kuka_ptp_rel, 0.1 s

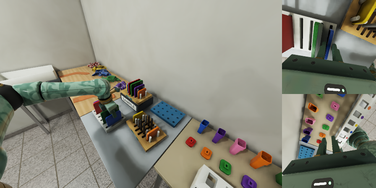R joints 137 60 -109 111 -110 118 -93, 450 -304 284, 0 -1 -100, -98 -21 0, 18. L joints 102 67 -100 110 110 -87 43, 492 334 102, 13 -6 -99, -44 -90 0, 21. Torso joints 260. Base. Head 21 35. Camera 181 32 532, 76 30 -57, 36 -93 0

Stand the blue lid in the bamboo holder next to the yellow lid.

L: GRIP(0.0)
